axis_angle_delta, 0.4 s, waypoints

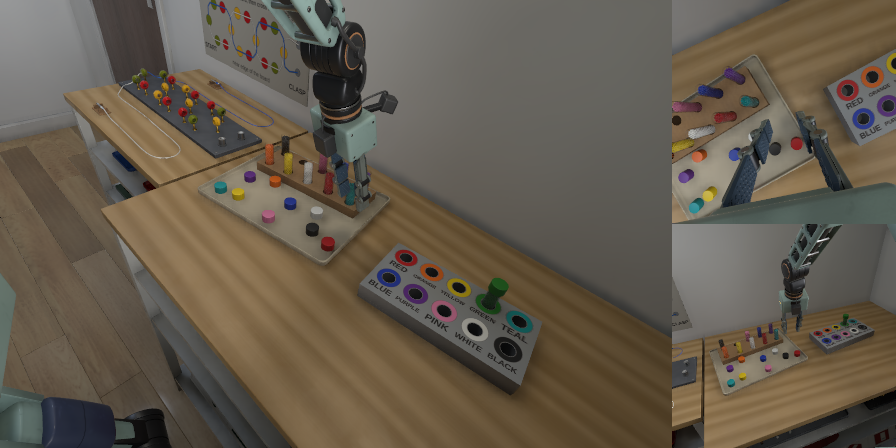R 611 220 112, 28 5 -96, 21 -98 1, 43. Base. Camera 287 -248 517, 41 64 -65, 89 -45 10

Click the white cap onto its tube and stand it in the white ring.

position: -3.3 7.1 -4.1; rotation: 0.07 0.27 0.96 4.1
base: 0.0 0.0 0.0
